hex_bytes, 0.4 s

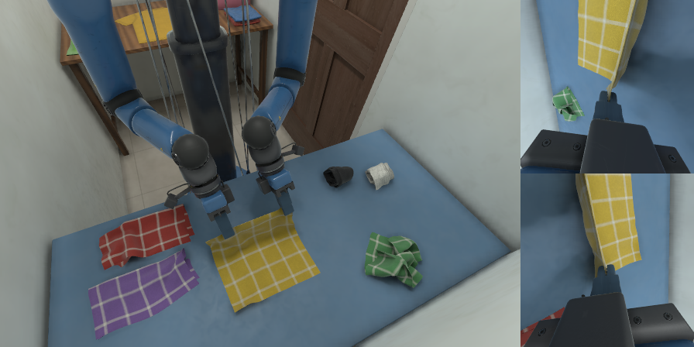R -67 595 270, 32 85 -43, 34 -52 -78, 2. L 85 595 338, 35 84 -40, -34 52 78, 2. Base. Camera 1444, 2 79 61, 100 -2 0

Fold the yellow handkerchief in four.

7F05748807E17CC803FFF817A8088D82582E802FFF800800800
